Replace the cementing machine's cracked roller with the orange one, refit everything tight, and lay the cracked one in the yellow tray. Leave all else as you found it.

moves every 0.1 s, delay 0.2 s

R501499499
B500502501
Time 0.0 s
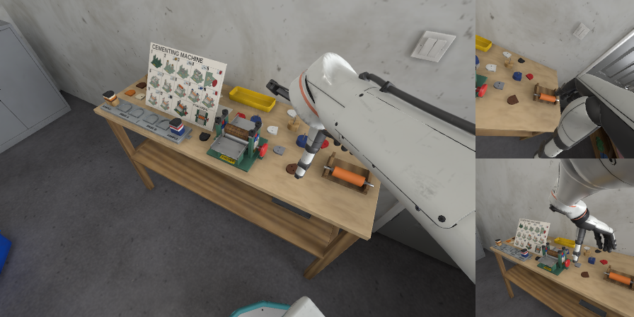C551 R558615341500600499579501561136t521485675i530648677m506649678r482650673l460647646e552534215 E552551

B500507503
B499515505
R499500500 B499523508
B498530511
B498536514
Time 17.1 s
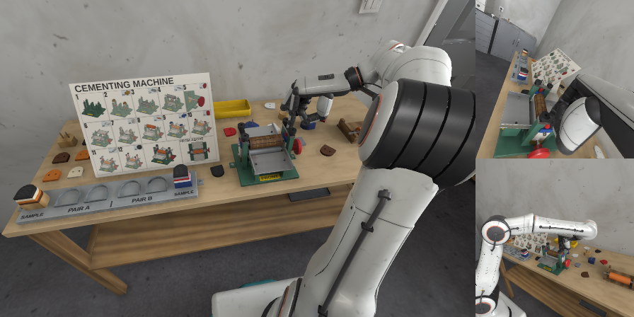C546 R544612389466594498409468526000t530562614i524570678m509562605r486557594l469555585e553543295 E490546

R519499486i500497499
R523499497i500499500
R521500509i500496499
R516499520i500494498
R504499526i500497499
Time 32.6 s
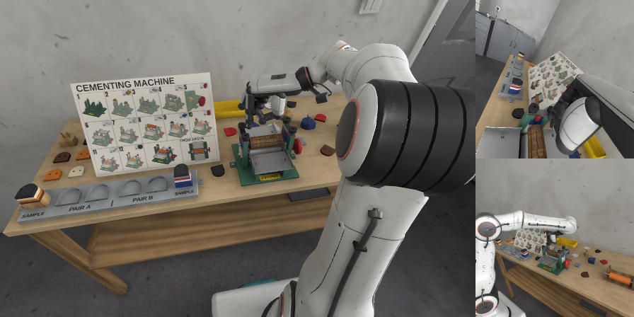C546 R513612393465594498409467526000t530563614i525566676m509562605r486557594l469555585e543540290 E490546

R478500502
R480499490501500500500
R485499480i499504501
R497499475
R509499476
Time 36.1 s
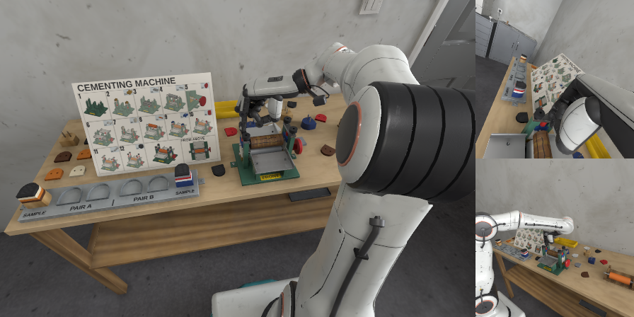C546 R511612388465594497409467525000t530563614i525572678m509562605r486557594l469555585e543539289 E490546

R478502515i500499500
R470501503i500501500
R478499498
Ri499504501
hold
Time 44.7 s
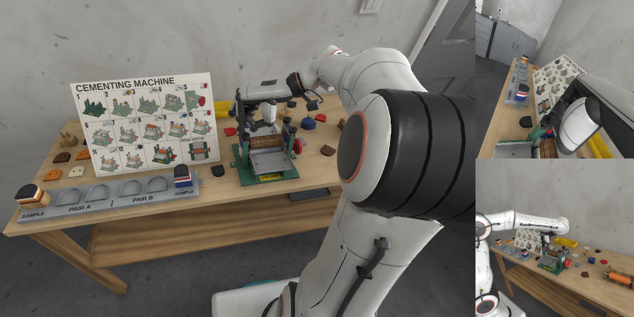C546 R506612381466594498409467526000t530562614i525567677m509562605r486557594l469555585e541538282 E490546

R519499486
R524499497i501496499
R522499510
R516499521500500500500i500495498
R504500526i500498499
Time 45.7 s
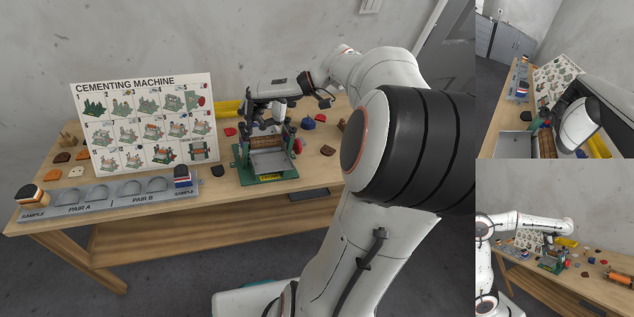C546 R512612384465594497409467526000t530563614i526563675m509562605r486557594l469555585e542538284 E490546

R495500473
R509499476i500498500
R520499484i500495499
R525497491499500499500i501492498
R517484496499500492500i501494498
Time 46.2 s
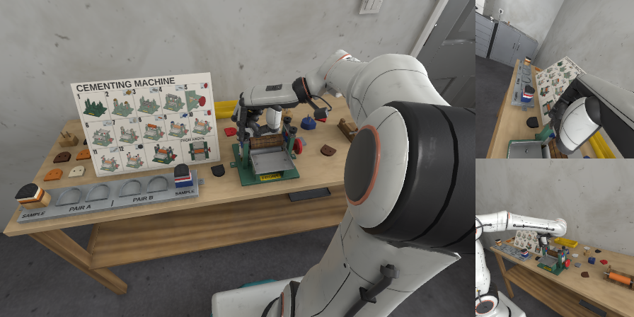C546 R509611375465594499409467526000t530563614i523575679m509562605r486557594l469555585e540536276 E490546

R504471498500500485500i500497499
R495468499501499477500i500501500
R495475499501499475500
R497484500501500484500
hold
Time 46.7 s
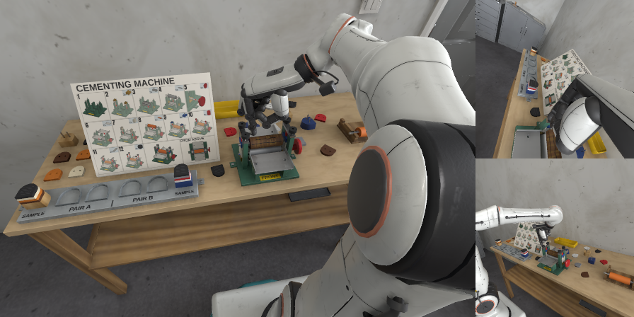C546 R515601373494600499403494525000t530562614i525565676m509562605r486557594l469555585e538536268 E490546

hold
R500500500500500500500
hold
hold
hold
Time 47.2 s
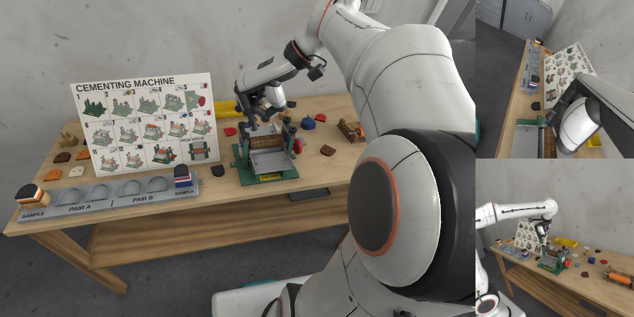C546 R515599373499600499403499525000t530562614i525565676m509562605r486557594l469555585e538536267 E490546

Rt500501510i498515504m500500506
Rt497490540i497540507m499503529
Rt494457561i504565505m498532559
Rt493431548i508564500m500576562l501500500
Rt495435519i508545495m501573538
Rt498465500i506521495m502549511l501500500
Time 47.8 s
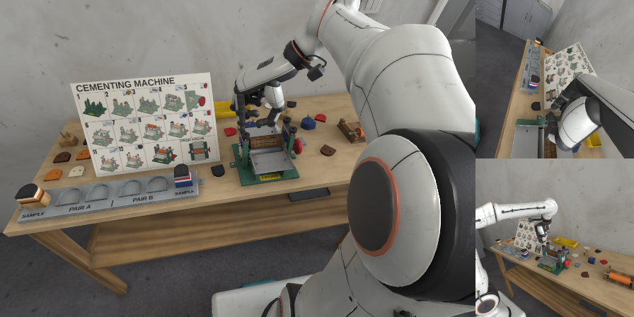C546 R515599373499600499403499525039t525537669i525616683m507578655r486557594l469555585e538536267 E490546

Rt499486497i503509497m501521500
hold
hold
R500500501500508500500t500504501i500494501m500498500
R499500502500516500500t500510501i500488501m500491499
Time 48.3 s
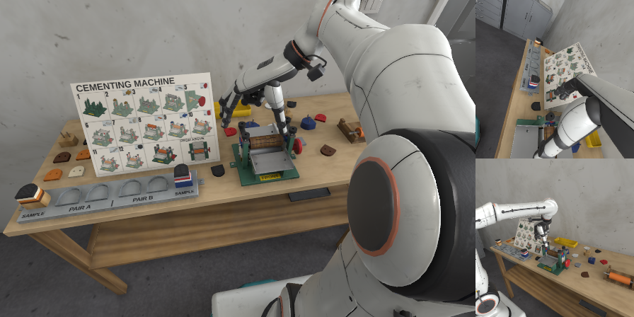C546 R515599373499600499403499525136t521485675i533648677m509648678r486557594l470555585e538536267 E490546

R498500503501523500500t500514501i500485501m500489500
R498500505501528500500t500513500i500488500m500488500
R498501505501530500500t500511500i500488500m500487500
R498501505501531500500t500512500i500489500m500488500
R498500505502530500500t500513500i500488500m500488500
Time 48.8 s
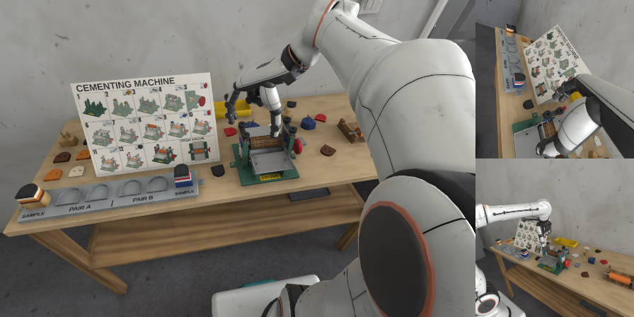C546 R514600375499600498420500560110t522501677i533630678m509635678r486557594l470555585e537536259 E490546

R498499506502529500500t500512500i500488500m500488500
R498500505502527499500t500510500i500488500m500488500
R498501505501527499500t500510500i500488500m500488500
R498500505501526499500t500509500i500488500m500488500
R498500505501526499500t500509500i500488500m500488500
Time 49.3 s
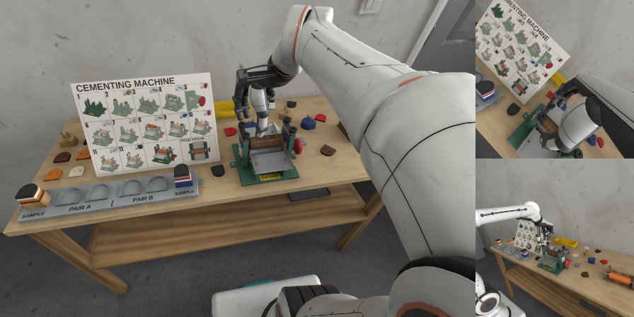C546 R513601378499600498462501593072t522519677i533610678m509614678r486557594l470555585e538537248 E490546

R497499505501526499500t500509500i500495500m500488500
R497500505501527499500t500510500i500495500m500495500
R498500506501529499500t500509500m500495500
R498500507501530499500t500507499i500493499m500495499r500501499l500500499
R498501507500531499500t499500500i500499500m500499500r500501500l501500500
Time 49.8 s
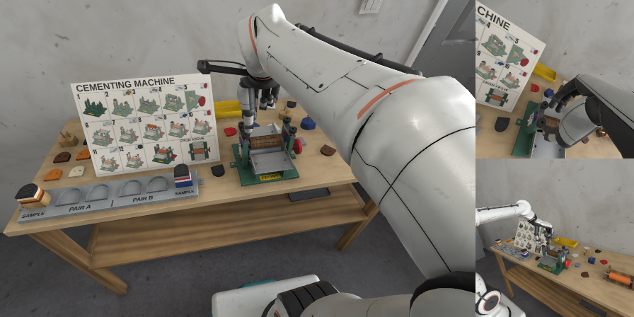C546 R512602381499600499512502599043t522534677i533597678m509598678r486557594l470555585e542537248 E490546

R497501507500531499500t500505499i500497499m500498499
R497501507500531499500t501517496i499493498m500492498r500500497l501501497
R498501507499531499500t500502500i501500500m500499500r500499500l500500499
R498501507499531499500t499494501i501504501m500502501r500500501l500500501
R497501507499531500500
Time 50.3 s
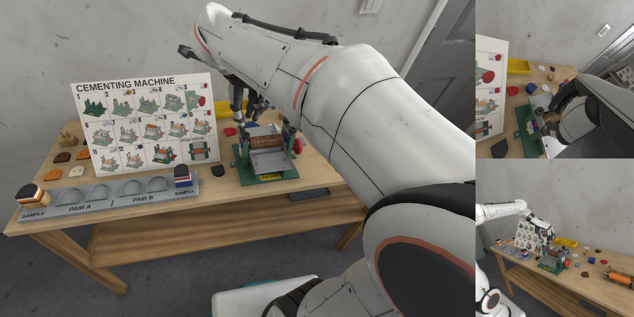C546 R510602385499600500564501576021t522547674i533589676m509591676r486557592l470556583e539536261 E490546

R497502506499531500500
R498502506499531499500
R498502506499531499500
R498503507498532500500
R498506507498531500500
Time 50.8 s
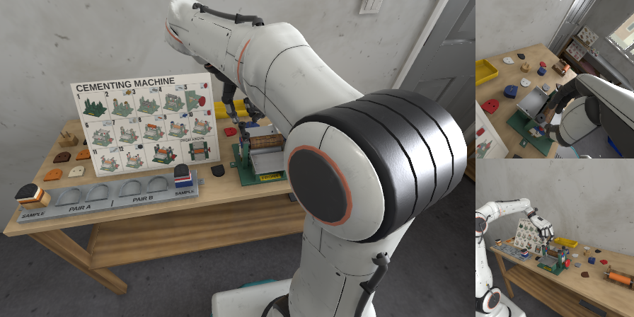C546 R509603388500600501596500528036t521538676i534595678m509595678r486557594l470556585e529537280 E490546

R498511506499530500500
R498515505499527500500
R499516503499519500500
R500515501499510501500
R500509499
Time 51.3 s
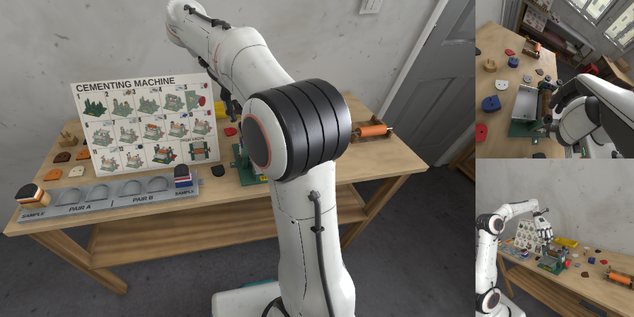C546 R508608391500600500597500475036t521538676i534595678m509595678r486557594l470556585e520545300 E490546

R501502499500501500500
hold
hold
R501500500
hold
R501499499t501505500i500495500m500496500
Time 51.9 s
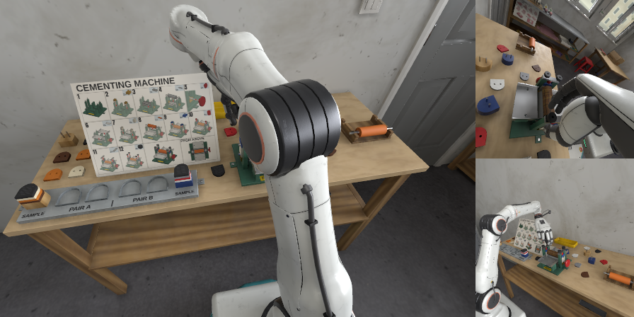C546 R507611391500600499595500469036t521538676i534595678m509595678r486557594l470556585e519547303 E490546

hold
Ri500495500m500495500
Rt500503500i500495500m500495500
Rt500503500i500495500
Ri500495500m500495500
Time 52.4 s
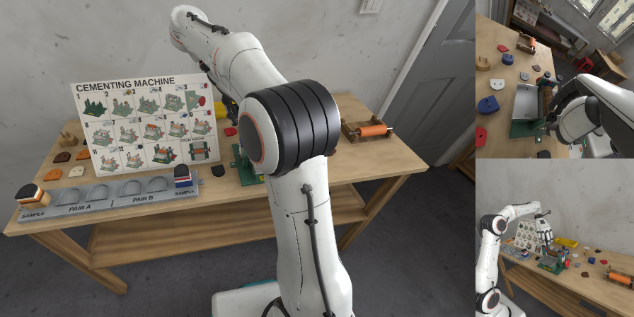C546 R507611392500600499595500469027t521542676i534590678m509591678r486557594l470556585e519547303 E490546

Rt500503500i500495500m500495500
Rt500498500i500495500m500495500
Ri499495500m500501500
Rt500504499i499498499m500498499
Rt501517496i498493497m500492496r500500497l500500497
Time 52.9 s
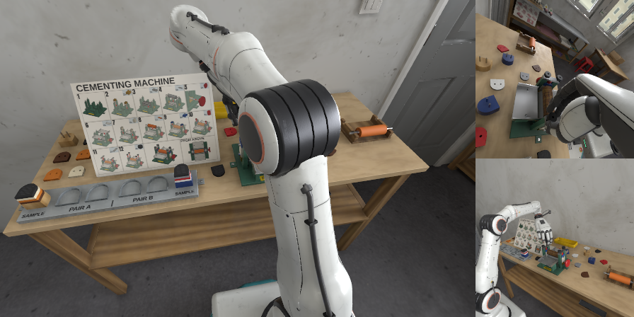C546 R507611392500600499595500469018t522544677i534583678m509584678r486557594l470556585e519547303 E490546

Rt502523493i498490495m500489495r500500496l501500496
R501499499500492500500t502521494r500500496
R501498499500476500500i498490497m499490496r500500496l501501496
R501497499500464500500t502521494i498490497m499489496r500500496
R502497499501458500500t502524492i497488496m499488495r500500496l501501497
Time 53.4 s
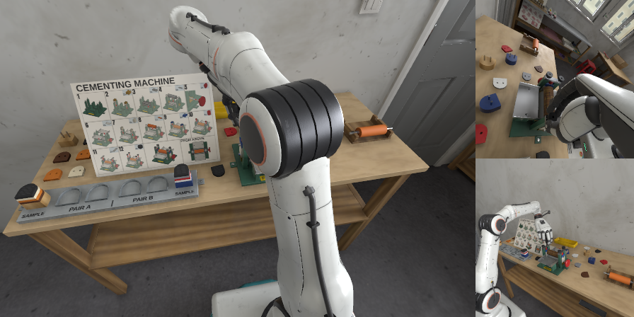C546 R508611391500600499598500478014t522546676i534581677m509583677r486557590l470556581e519546302 E490546

R502497499501455500500t501529490i497485495m499486494r500501496l500501497
R501497499501454501500r500501496l500501497
R502497499502452501500m500488494r499501496l500501497
R502498498502451501500i497486494r499501497l500501497
R502498498502452501500
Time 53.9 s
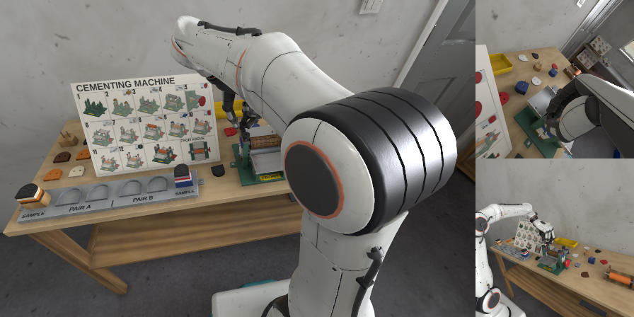C546 R507611392500600497583502556013t523546676i534580678m508582677r486558583l470558575e529538281 E490546

R502498499502459501500t500529489r500502498l500501498
R502498499502466501500
R502498499502468501500
R502498499502471501500m499487494r499502499
R502498499501473501500
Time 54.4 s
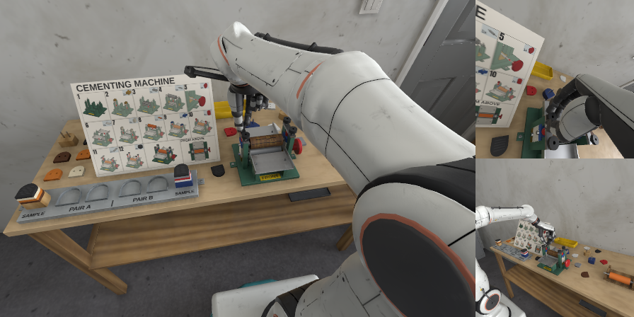C546 R507611392500600498520502598013t523547676i534581678m509582677r486560580l469559572e538536262 E490546

R502499499501475501500
R502499500501475501500
R502498500501475501500
R502498500500475501500
R502498500500475502500
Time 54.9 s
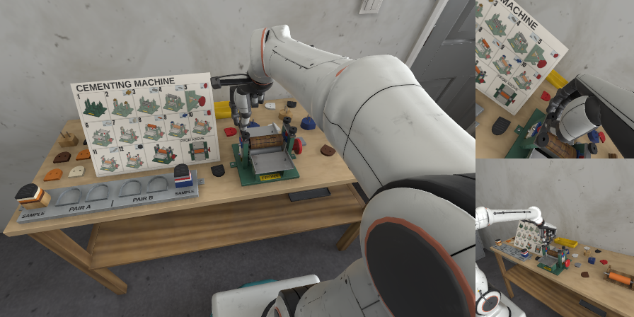C546 R507611391500600499470501595013t523547676i534581678m508582677r485561579l469560572e538536260 E490546

R502498500500474502500t499527490
R502498500500471501500
R501498500500469500500
R501499500499467501500
R501500501499463501500
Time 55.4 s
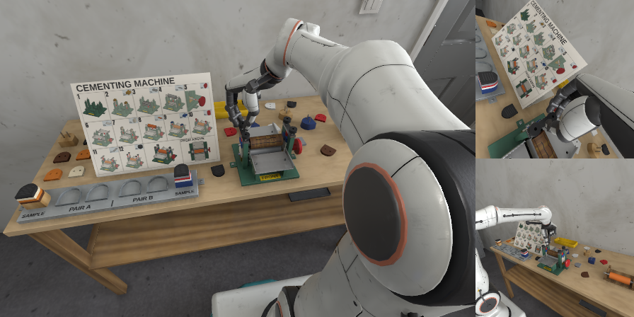C546 R507611391500600500427500569013t522548676i534581678m508583678r485561579l469560572e537536268 E490546

R501500501499460501500
R501499501499457500500
R501499501498455500500
R501499501498456500500
R501499501498459500500
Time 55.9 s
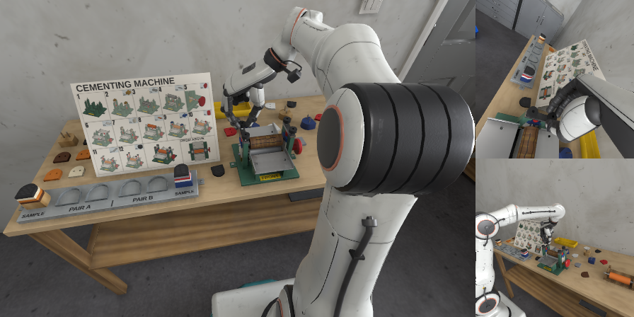C546 R507610391500600501400499502013t522548676i534581678m508583678r485561579l469560572e538539289 E490546

R500499500498467500500
R500498500497483500500
R500496500
R500495500
R500495500t500526491i497487495
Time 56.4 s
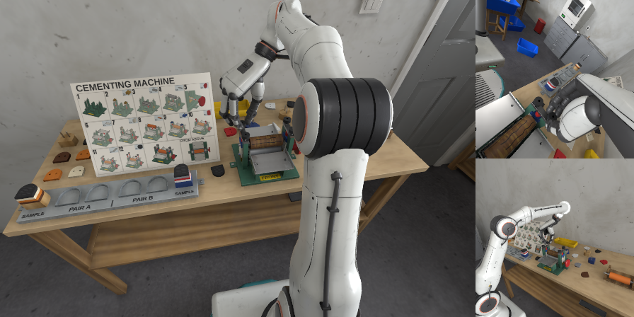C546 R507610391498600500414498449013t522548676i534581678m508583678r485561579l469560572e537548309 E490546

Rt499519494i497490497m500489495
R501499499t499518494
Rm500490495
Rt500519494
hold
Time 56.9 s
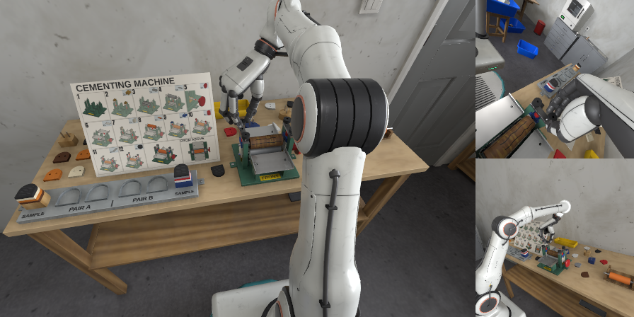C546 R507609392499600499414498449014t521547676i533581678m509583678r485561579l469560572e536548310 E490546

hold
R501499499
hold
R501499499
R501499499
hold
R501498499
R505487499501502500500
R512474499501504500500
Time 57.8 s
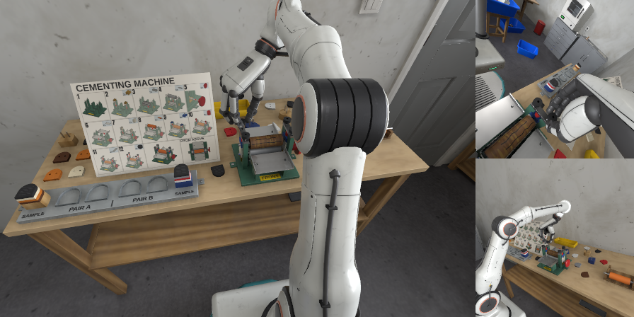C546 R507609392499600499414498449014t520547676i533581678m509583678r485561579l469560572e537548310 E490546

R527473498500510500500t502520494i498491496
R542483497499516500500t502523493i498489496m499488495
R551495497500520500500t502526491i498488495m499486494
R552503497500520500500t503529490i497487495m499485493
R552507497500520499500
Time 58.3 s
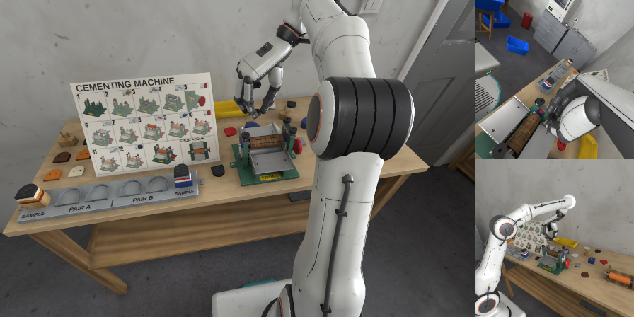C546 R521599391498600499406498466013t520547676i534581678m508583678r485561579l469560572e541546306 E490546

R553508497500520499500i497487495
R553508497500520499500
R552508497500520499500
R551507497501520499500
R552508496501520499500
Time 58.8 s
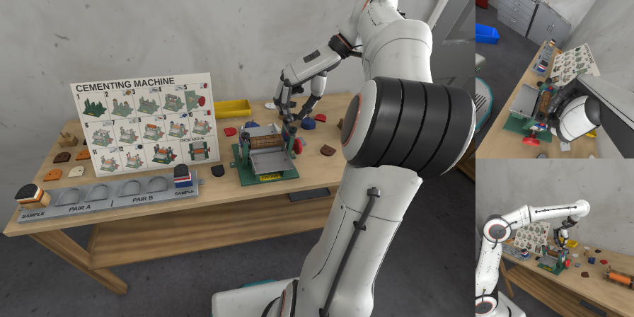C546 R549603390498600499400498504013t521547676i533581678m508583678r485561579l469560572e549543298 E490546

R552508497501520499500
R552508497500520499500
R552507497500520499500
R551508498501520498500
R552510498501520498500
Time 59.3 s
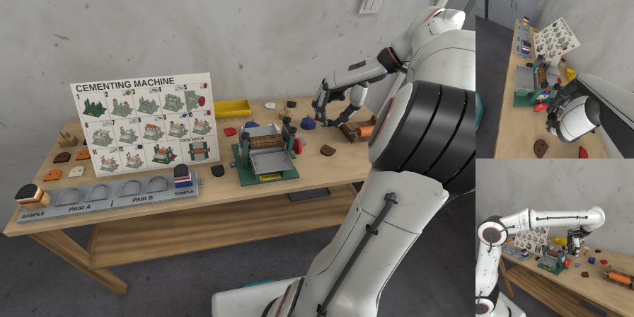C546 R577608389497600499409498541013t521547676i533581678m508583678r485561579l469560572e555543294 E490546

R550512497500519498500
R545519497500517498500
R538528498501515498500
R527538499501511499500
R516544499501506499500
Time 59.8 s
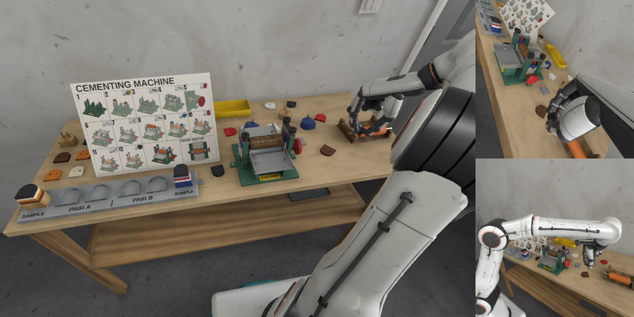C546 R604616388497600499429499570013t521547676i533581678m508583678r485561579l469560572e562544293 E490546

R507548500501502498500
R501548500
R498540500
R497532500
R498518500
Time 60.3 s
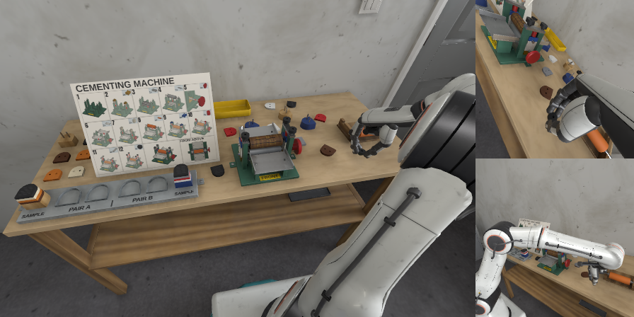C546 R611640388498600499435499576013t521547676i533581678m508583678r485561579l469560572e567547295 E490546

R498506499
Rt503527490
Rt502519494i498491497m500489495
hold
hold
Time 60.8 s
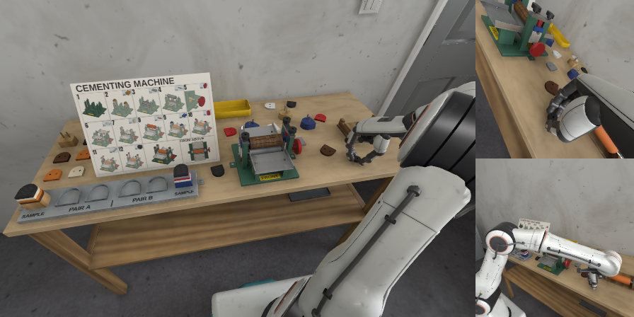C546 R610647388499600500435499576013t521547676i533581678m508583678r485561579l469560572e568548296 E490546

R499500500
R498500500
Rt501521493i498490496
R499500500t501524491i498488495m500487494
Rt502527490i497487495m500486493
Rt501522493i498490497m500488495
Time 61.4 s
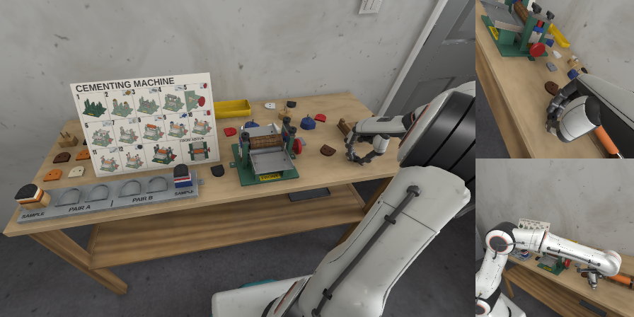C546 R610647388499600500435499576013t521547676i534581678m508583678r485561579l469560572e568548296 E490546

Rt500512496i499494498m500493497
R499501499t500502500i500499500m500499500
Rt500499500i500501500m500501500
R500501499t500499500i500502500m500502500
Rt500499500i500502500m500502500
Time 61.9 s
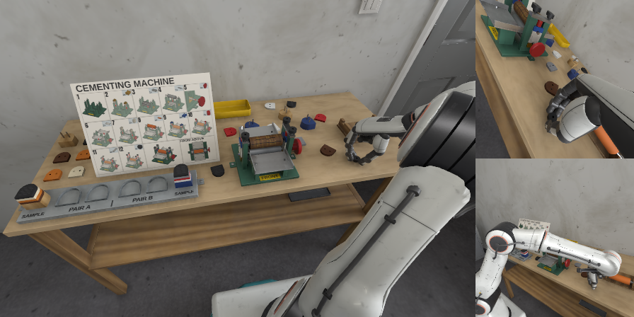C546 R610647388499600500435499576015t521546676i534581678m509583678r485561579l469560572e568548297 E490546

R500500499t500498500i500503500m500502500
R498493499500501500500t500492500i500511500m500509500r500498503l501498503
R496478499500503500500t500489501i500515500m500511500r500499505l500498505
R490463499500507500500t500493500i499510500m500508500r501496506l501497508
R480456498500515500500t500499500i499503500m500502500r500498508l501498506
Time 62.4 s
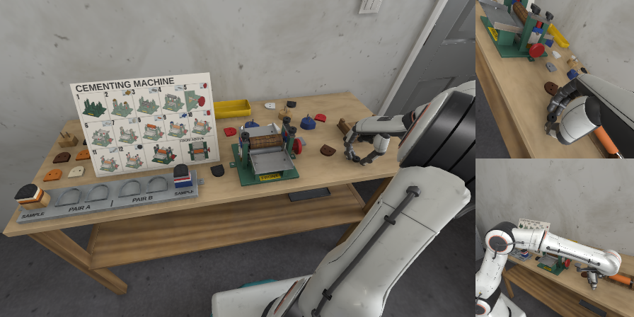C546 R609645388498600500436499577029t521540676i534590678m509591678r485560581l469558574e568548296 E490546

R470460496500523500500t500502500r500500505l500500504
R463468495500528500500i500499500r500501505l501500502
R461476495500529499500r500500503l501500502
R464482496500527499500r500500503l501500502
R469486497501523500500r500499502l500500502
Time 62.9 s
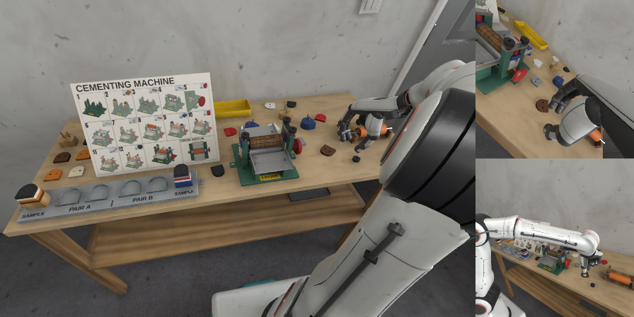C546 R596626387498600499469500595037t521537677i533596678m509596678r486558591l469556582e551539281 E490546

R472489497500521500500
R472489497500521500500r500499501
R473489497500520500500
R475489497500519500500
R476490498500518500500
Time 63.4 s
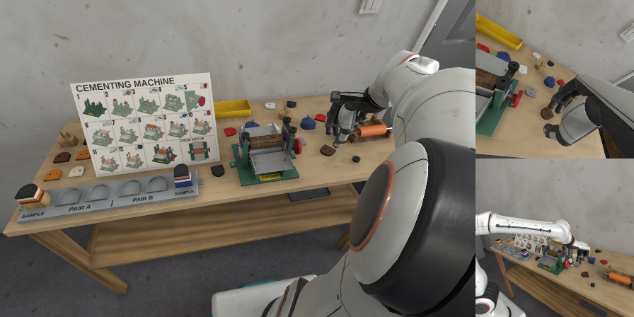C546 R580619385498600499512501599037t521537677i533596678m509596678r486557594l469556584e536536263 E490546

R475490498500518500500
R474489498500519500500
R474489497499520500500
R474490497499521500500
R470489498499523500500
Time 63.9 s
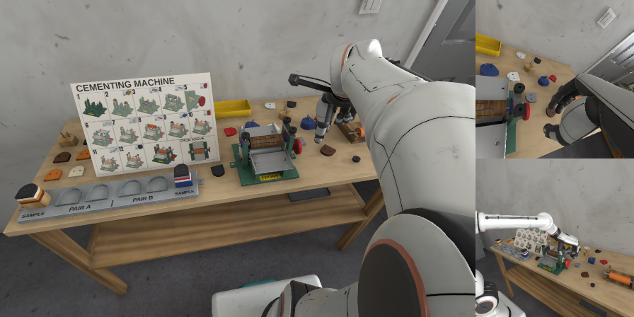C546 R566614384499600500546501589037t521537677i533596678m509596678r486557594l469556584e534537252 E490546

R464486498499528500500
R459483497499532500500
R456483496499534501500
R455484496498534501500
R457485497497533501500
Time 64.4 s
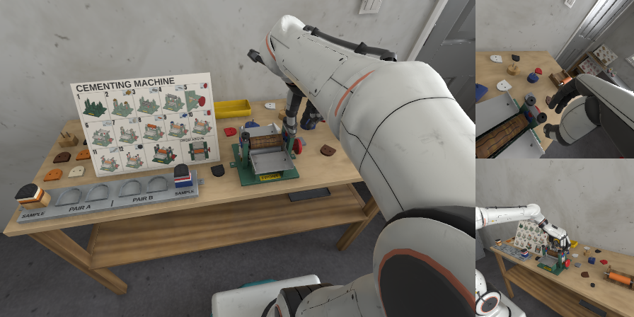C546 R548606382500600502584499554037t521537677i533595678m509596678r486557594l469556584e539536255 E490546

R457485497497533502500
R459488496497531502500
R461492496497529502500
R463496496497527502500
R466507497497525502500
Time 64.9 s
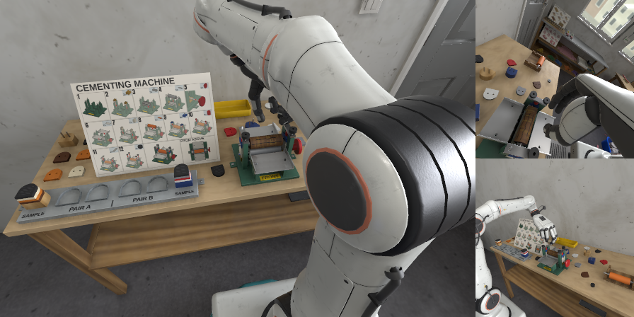C546 R526597380501600502600499496037t521537677i533595678m509596678r486557594l469556584e533537277 E490546

R469525497498523503500
R477536498498518503500
R488535498498509502500
R496525499
R500512498
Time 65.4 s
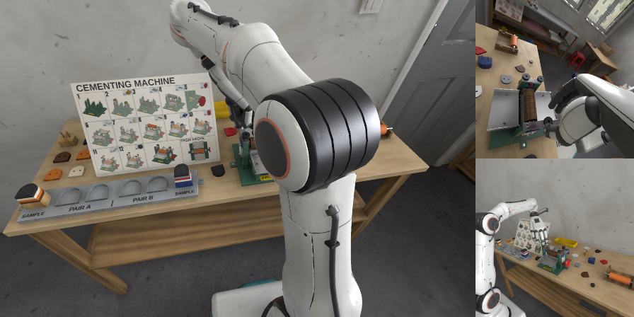C546 R510606379501600501590499457036t521537677i533595678m509595678r486557594l469556584e523542294 E490546

hold
R501500499
hold
Rt500505500i500496500m500495500
hold
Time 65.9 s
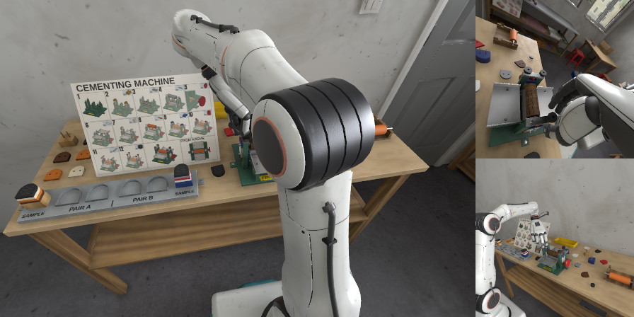C546 R510611379500600500590500457036t521537677i533595678m509595678r486557594l469556584e523542295 E490546

Rt500505500i500495500m500495500
R501499499500501500500t500504500i500495500m500495500
Rt500504500i500495500m500495500
Rt500504500i500495500m500495500
Rt500499500i500495500m500495500
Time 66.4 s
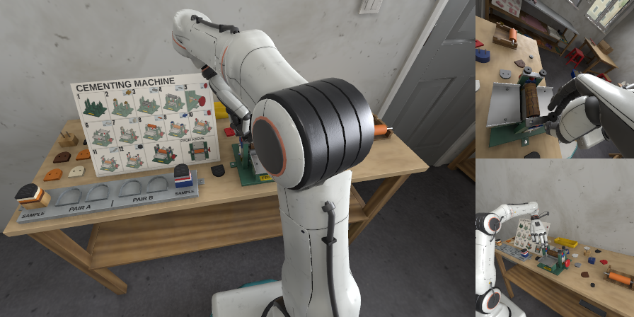C546 R510611378500600499590500456023t521544677i533589678m509588678r486557594l469556584e523543295 E490546

Rt500499500i500495500m500500499
Ri500495500m500501500
Rt501512497i499496498m500495498r500500499l501500499
Rt502521494i498492496m499489496r500500496l501501496
hold
R500498499500490500500t502521494i498490497m499489496r500500496l501501496
